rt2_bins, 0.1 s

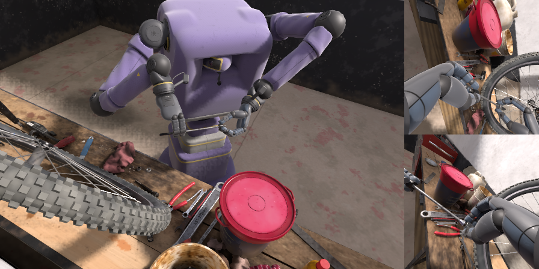R 475 -263 220, 19 4 -98, 98 -2 19, 10, tips 17 27 106, 26 52 106, 7 52 106. L 479 -109 211, 1 -100 0, -69 -1 73, 6, tips 17 -28 105, 26 -50 106, 7 -50 106. Camera 1004 -402 757, -65 27 -71, 32 94 7

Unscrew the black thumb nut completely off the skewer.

0 128 128 128 128 128 128 255 128 128 128 128 128 128 128 128 128 128 128 128 127 127 128 255 128 132 130 128 126 130 128 127 128
